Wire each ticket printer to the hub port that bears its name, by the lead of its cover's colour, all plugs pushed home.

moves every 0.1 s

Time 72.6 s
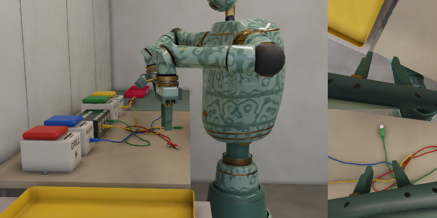C510 R499569707523597501524495403042e521495767 L503566529500600500481500598042e569512502

R536485498505504484500
R531486499505503487500
R526487501505502489500
R521489501504502491500
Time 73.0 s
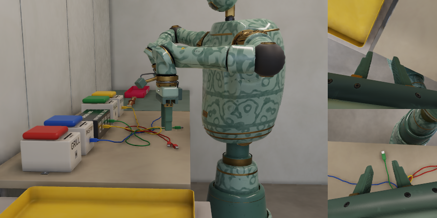C510 R512564706540592505519498402042e520492765 L502566529500600500481500598042e569512502

R516491501503502492500
R511494501502501494500
R506496501
hold
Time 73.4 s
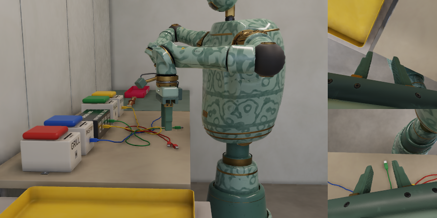C510 R518560707549587508517500401042e520491765 L502567529500600500481500598042e569512502

R501500500
hold
hold
R500511500
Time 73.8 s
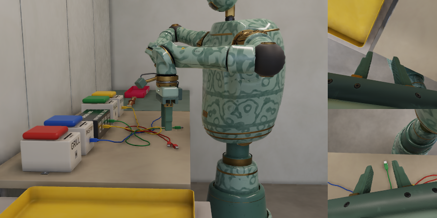C510 R518560707549587508517500401042e520491765 L502567529500600500481500598042e569512502

R500524500e492514497
R500538500e489525498
R500549500500500500500e488531497 Le500498500
R500554500e489532496
